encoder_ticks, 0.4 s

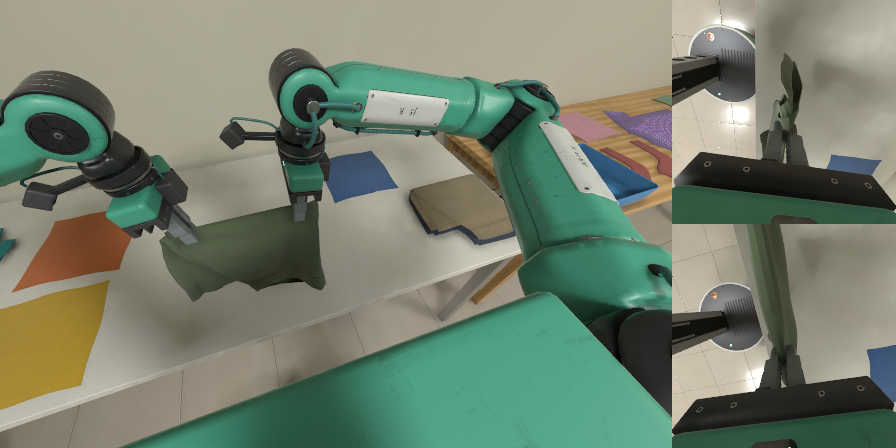R joints 93 31 -75 121 -80 95 3, 439 -51 299, 0 14 -99, 100 -3 0, 8. L joints 100 46 -83 124 105 -90 -13, 445 136 298, -1 -14 -99, 100 -5 0, 7. Torso joints 640. Base. Head -18 50. Camera 129 -22 626, 61 -20 -77, -31 -95 0
3102,2405,1194,3425,1139,3125,2081,8,3183,2566,1105,3462,3246,1027,1904,7,640,0,0,2048,1843,2616

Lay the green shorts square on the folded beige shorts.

3103,2406,1195,3424,1140,3126,2079,4,3183,2565,1104,3460,3245,1024,1904,4,640,-3,-122,2047,1844,2616
